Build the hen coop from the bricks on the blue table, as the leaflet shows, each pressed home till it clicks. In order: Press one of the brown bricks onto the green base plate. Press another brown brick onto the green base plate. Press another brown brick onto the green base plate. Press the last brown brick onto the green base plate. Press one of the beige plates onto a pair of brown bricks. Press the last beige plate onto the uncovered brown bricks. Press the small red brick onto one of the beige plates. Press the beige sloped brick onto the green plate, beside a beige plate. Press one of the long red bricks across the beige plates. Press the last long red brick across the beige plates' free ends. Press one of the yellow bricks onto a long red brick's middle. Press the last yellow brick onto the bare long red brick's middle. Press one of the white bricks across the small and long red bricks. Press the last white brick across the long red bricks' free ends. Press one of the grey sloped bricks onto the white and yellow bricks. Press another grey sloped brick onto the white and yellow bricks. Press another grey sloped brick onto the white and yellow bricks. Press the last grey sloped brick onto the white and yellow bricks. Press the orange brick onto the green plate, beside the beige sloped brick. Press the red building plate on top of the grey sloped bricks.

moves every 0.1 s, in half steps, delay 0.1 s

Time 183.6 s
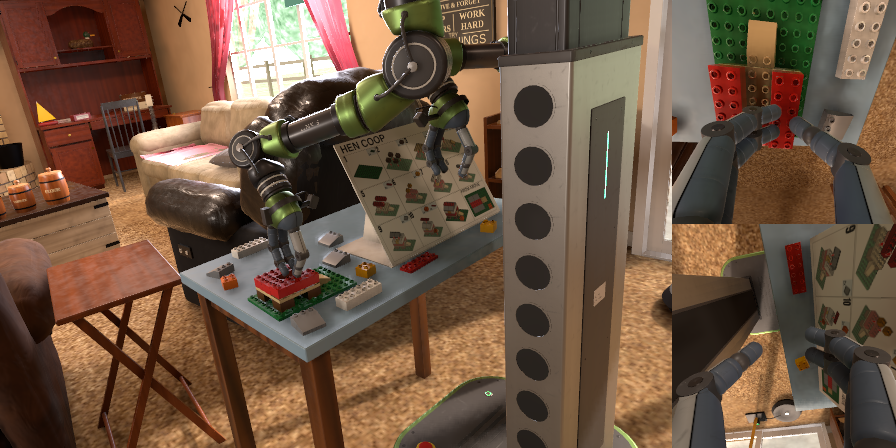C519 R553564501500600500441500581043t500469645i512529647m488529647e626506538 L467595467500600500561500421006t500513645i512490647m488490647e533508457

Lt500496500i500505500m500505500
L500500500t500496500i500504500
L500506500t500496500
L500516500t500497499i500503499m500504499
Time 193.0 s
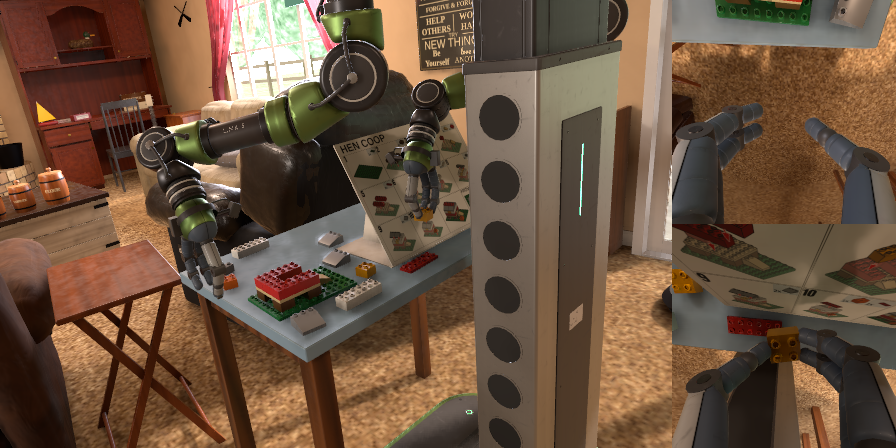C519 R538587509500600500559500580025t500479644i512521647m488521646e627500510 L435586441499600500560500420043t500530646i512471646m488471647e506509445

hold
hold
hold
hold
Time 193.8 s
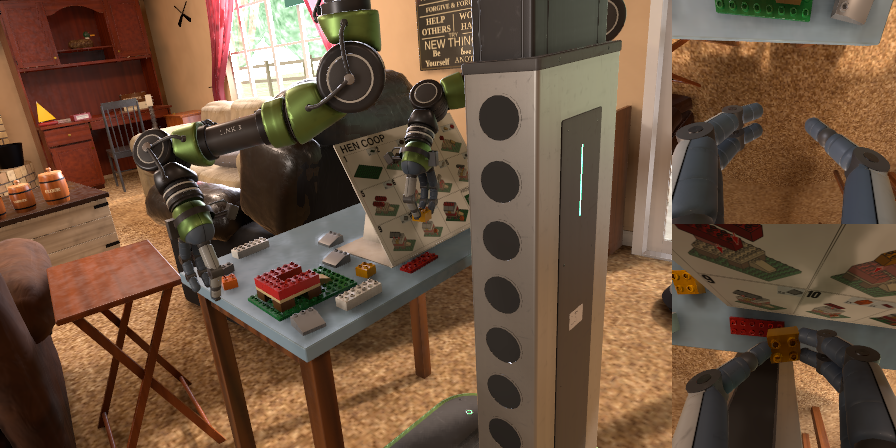C519 R537587508500600500559500581025t500479644i512521647m488521646e627500510 L434587440500600500560500420043t500530646i512471646m488471647e506509445

R477478484501508499500
R450472471503512500500
R427472461503514500500
R406478452500514500500
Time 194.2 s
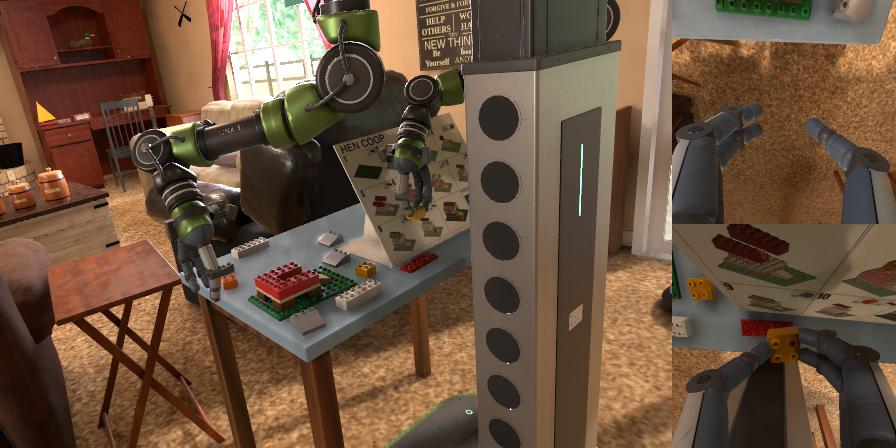C519 R530583504501600502564498577025t500479644i512521647m488521646e623502515 L434587440500600500560500420043t500530646i512471646m488471647e506509445

R393482449500514500500
R384488449501512499500
R380492448501512499500
R377496451500512500500
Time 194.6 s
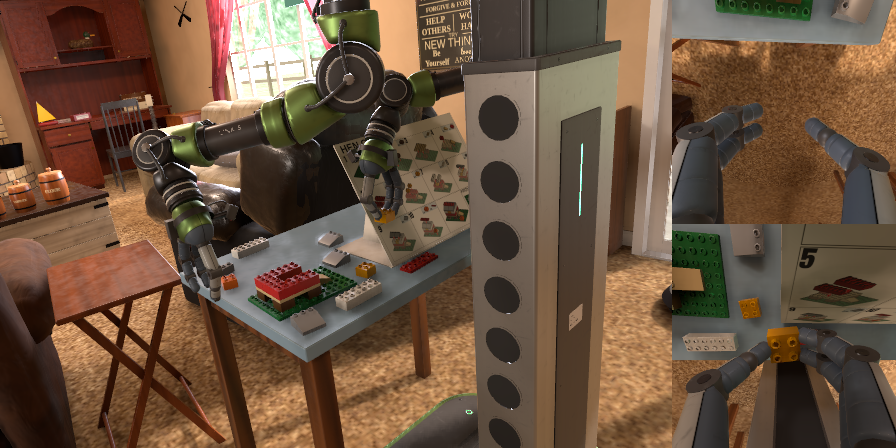C519 R511581496502600502570497572025t500479644i512521647m488521646e606507518 L434587440500600500560500420043t500530646i512471646m488471647e506509445

R377500454500512500500
R378504456500510500500
R379506458500510500500
R381510462500510500500
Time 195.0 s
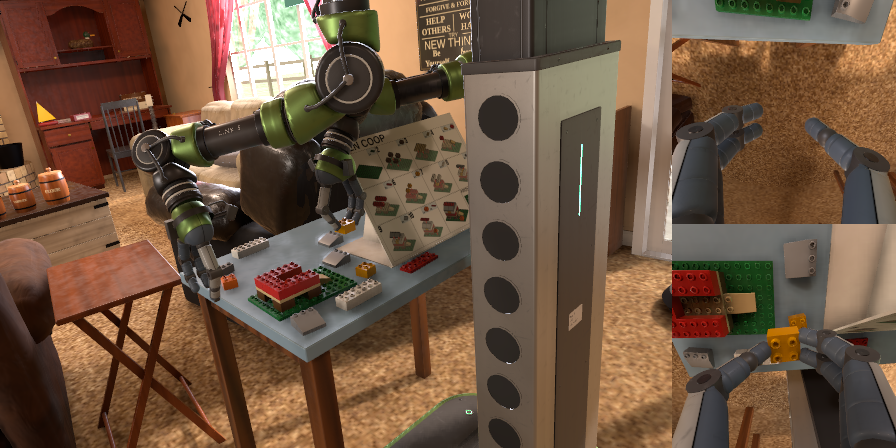C519 R489582488503600502574496567025t500479644i512521647m488521646e584509515 L434587440500600500560500420043t500530646i512471646m488471647e506509445

R384514465500510500500
R390518470501508501500
R398522472500508500500
R410528477t500527488i500472487m500472487
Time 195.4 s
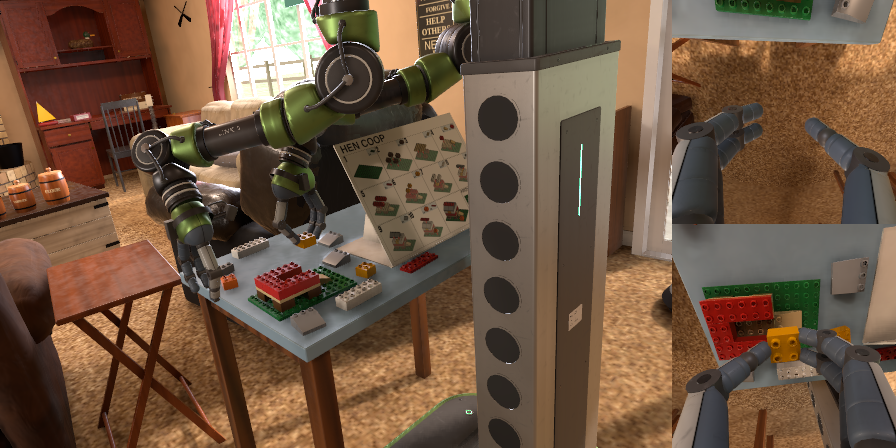C519 R469585482504600503578495563025t500479644i512521647m488521646e562505510 L433587440500600500560500420043t500530646i512471646m488471647e506509445

R424532482500506500500
R447534490
R469532493
R487522496500500503500
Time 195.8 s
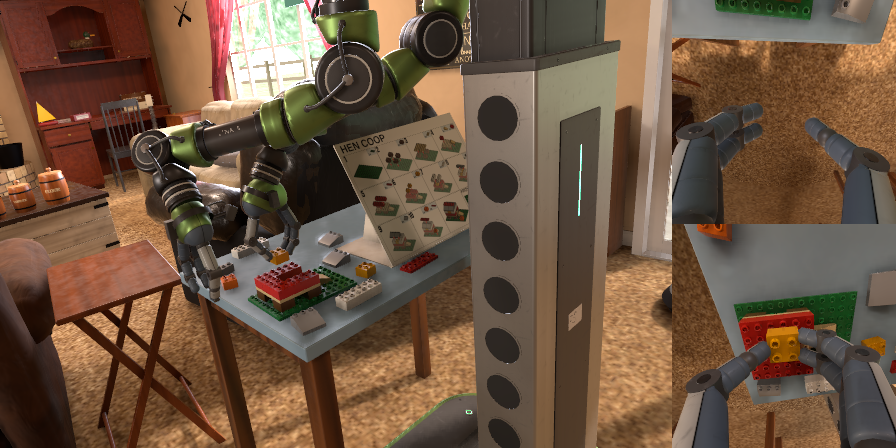C519 R458591480505600503579495561025t500479644i512521646m488521646e546498506 L433587440500600500560500420043t500530646i512471646m488471647e506509445

hold
hold
hold
R501498501
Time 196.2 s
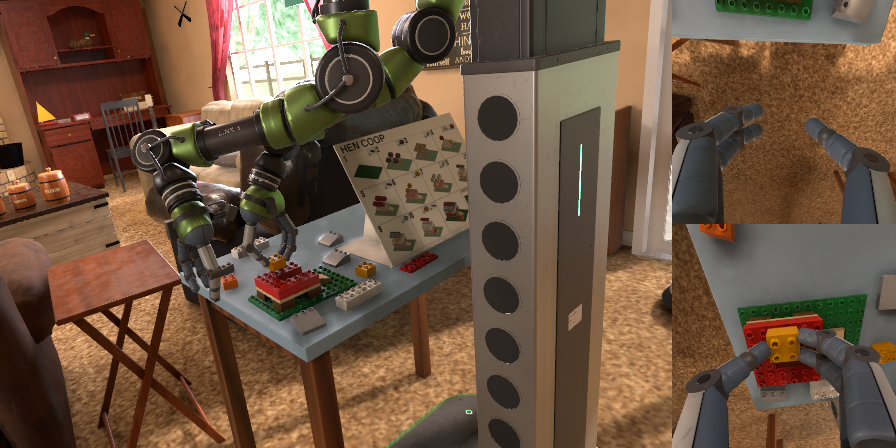C519 R457593480504600503579495561025t500479644i512521646m488521646e545498506 L434587440500600500560500420043t500530646i512471646m488471647e506509445

hold
R503502500499500501500
R504508498497498503500
R506512500
R506510500
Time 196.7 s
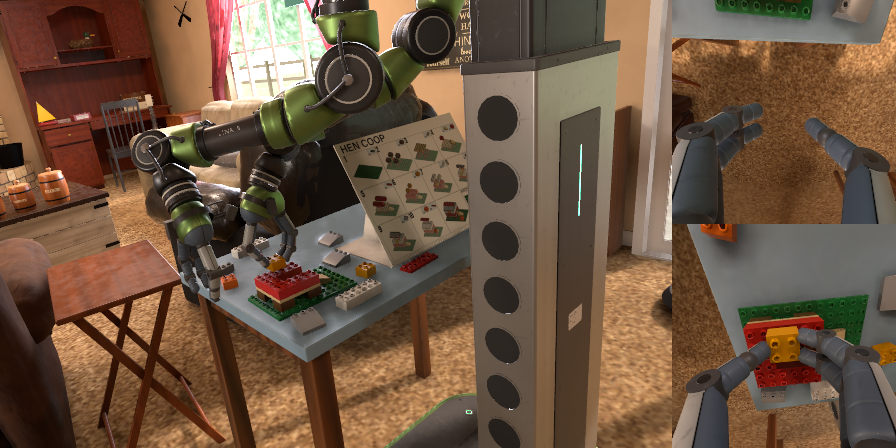C519 R457594480503600502579497561025t500479644i512521646m488521646e545498506 L433587440500600500560500420043t500530646i512471646m488471647e506509445

R503506500
R504502501
R501500501
hold
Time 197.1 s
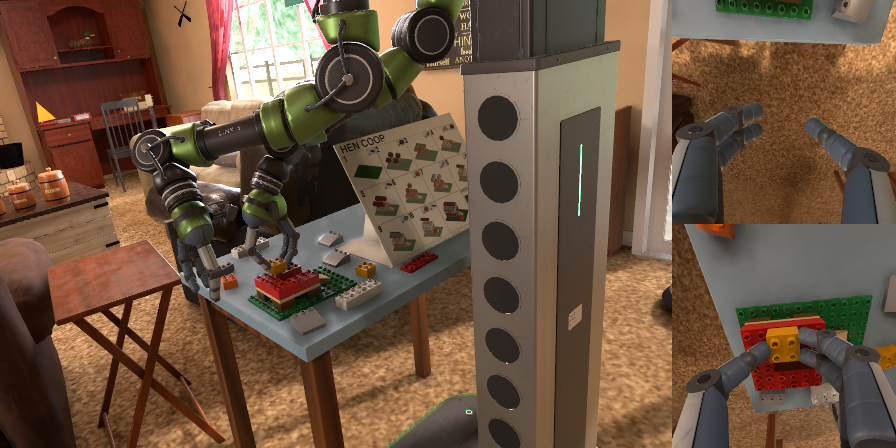C519 R457595480502600501579497561025t500479644i512521646m488521646e545498506 L434587440500600500560500420043t500530646i512471646m488471647e506509445

R500500500
R500500497
hold
R504502496
hold
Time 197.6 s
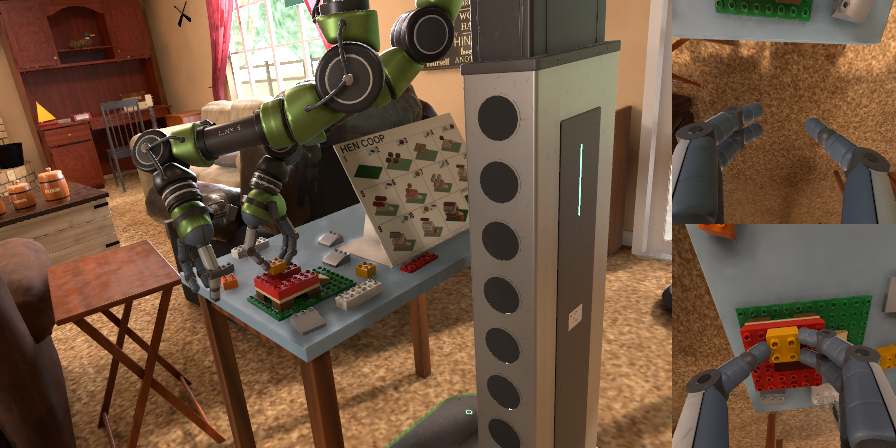C519 R457595480502600501579497561025t500479644i512521646m488521646e544497506 L434587440500600500560500420043t500530646i512471646m488471647e506509445

R508502500
hold
R507504501
R506508503
